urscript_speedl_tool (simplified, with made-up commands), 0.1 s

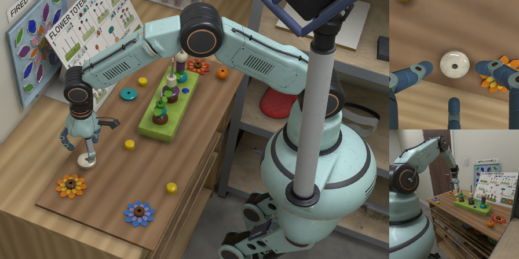R -215 1301 1076, 1 100 0, -56 1 -83, 65, tips 0 -41 147, 35 20 147, -35 20 147. Base. Camera 1378, 6 74 67, 100 -8 0

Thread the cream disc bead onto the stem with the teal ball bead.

speedl(in_tool([0.000, 0.001, 0.107, 0.00, 0.00, 0.00]), a=5)
rq_move(137)
set_thumb([0.000, 0.000, 0.000])
set_index([0.000, 0.000, 0.000])
set_middle([0.000, 0.000, 0.000])
set_base([0.000, 0.000, 0.00])
